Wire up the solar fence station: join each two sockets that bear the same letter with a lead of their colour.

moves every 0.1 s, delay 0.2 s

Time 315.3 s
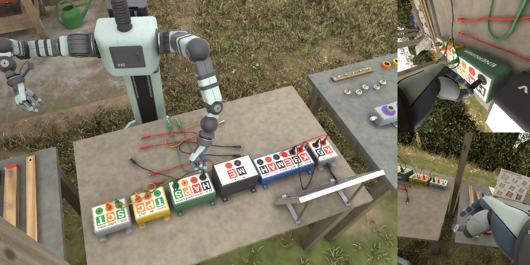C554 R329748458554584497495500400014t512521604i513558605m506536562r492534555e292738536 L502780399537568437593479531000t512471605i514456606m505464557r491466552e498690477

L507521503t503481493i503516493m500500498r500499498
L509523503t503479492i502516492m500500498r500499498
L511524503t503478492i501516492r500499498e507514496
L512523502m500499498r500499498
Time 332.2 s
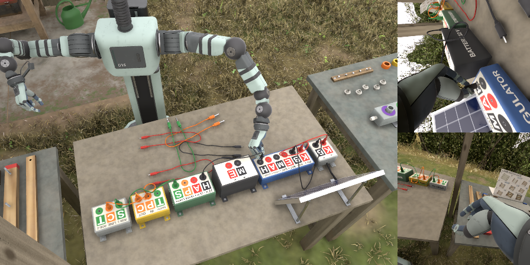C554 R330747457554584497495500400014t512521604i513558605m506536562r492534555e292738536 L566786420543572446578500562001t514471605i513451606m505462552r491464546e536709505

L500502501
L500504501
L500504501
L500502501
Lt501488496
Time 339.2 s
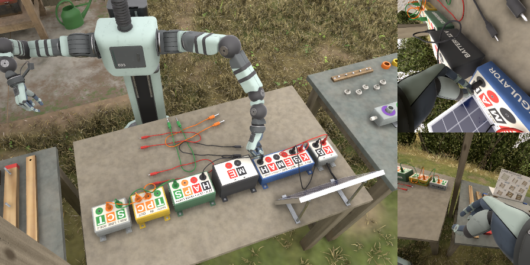C554 R330747457554584497495500400014t512521604i513558605m506536562r492534555e292737536 L565786420555571456576479561000t512471606i516459605m505463557r491465550e530701498

L500500501
hold
hold
hold
hold
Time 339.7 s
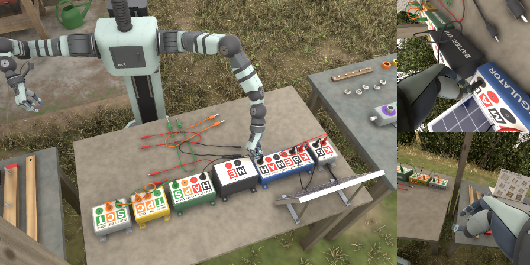C554 R330747457554584497495500400014t512521604i513558605m506536562r492534555e292737536 L565786420555571456576478561000t512469605i516462604m505463557r491465551e530701498

Lt501490497i499505498
Lt501498498i498497500m500501502r500501502
Lt501506499i498486502m500501504r500501504
Lt502510499i498480501m500500505r500501504
Li498479500
Lt500506500
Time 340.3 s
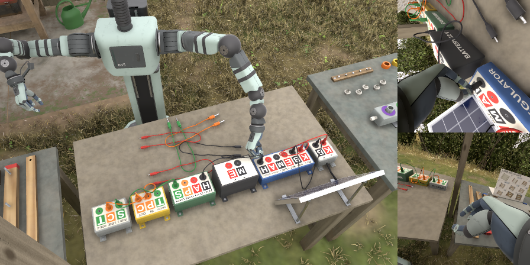C554 R330747457554584497495500400014t512521604i513558605m506536562r492534555e292737536 L565786420555571456576478561003t512474604i514452606m505464561r491466554e529701498

Li499494500
hold
hold
hold
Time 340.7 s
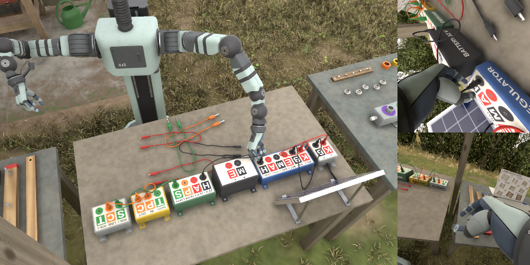C554 R330747457554584497495500400014t512521604i513558605m506536562r492534555e292737536 L566786420555571456576478561014t513479604i513442605m505463563r491466555e530702498

L496495501i500498501
L494487502
L487478503501499501500
L476471504502496503500i499500500
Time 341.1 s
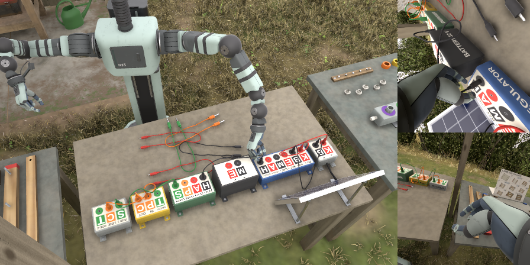C554 R330747457554584497495500400014t512521604i513558605m506536562r492534555e292737536 L565784421555571456576479561015t512480604i513441606m505463563r491466555e529699499

L468469503504493505500i500502499
L465472501507490508500
L463477499509488509500
L460480497508487510500
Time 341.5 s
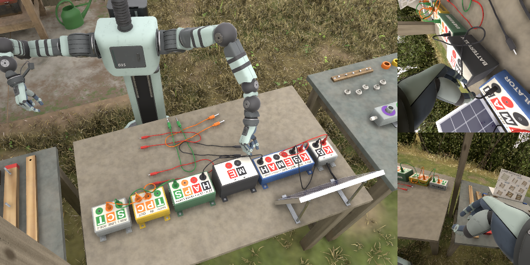C554 R330747457554584497495500400014t512521604i513558605m506536562r492534555e292737536 L553773422553577465572480567014t512480604i513442605m505463563r491466555e522685500

L459484497507487511500
L459486496507487512500
L459488496507487512500e485490497
L458489495506487512500
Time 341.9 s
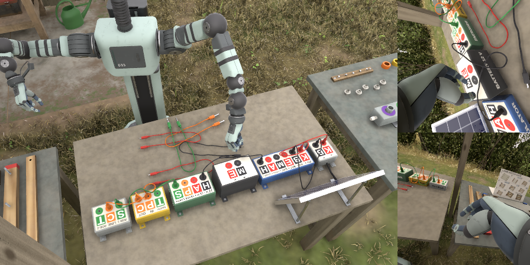C554 R330748457554584497495500400014t512521604i513558605m506536562r492534555e292737536 L535766421545588485561483578014t512480604i513442605m505463563r491466555e512676499

L458491494506488512500
L458493494506488512500
L458494494505488513500
L458495494504488513500
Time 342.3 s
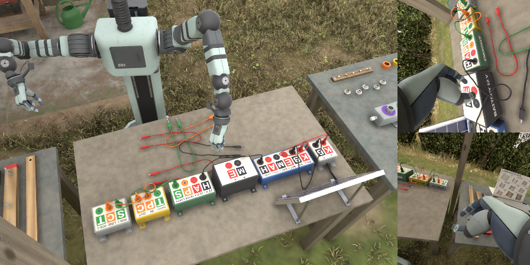C554 R330748457554584497495500400014t512521604i513558605m506536562r492534555e292738536 L516762418530596500548485586014t512480604i513442605m505463563r491466555e506673497

L458496493503487513500
L458498493503487513500
L458499493503488514500
L458499494502488514500
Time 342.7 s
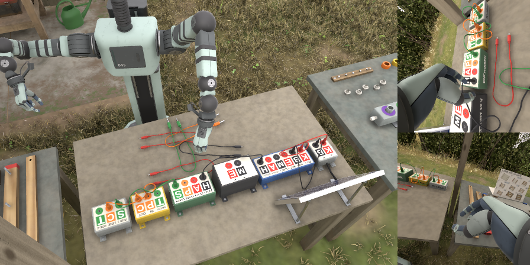C554 R330748457554584497495500400014t512521604i513558605m506536562r492534555e292738536 L497761415510599509534488593014t512480604i513442605m505463563r491466555e502673494

L458499493501488514500
L458501494501488514500
L458502494500488514500
L458503493500488514500
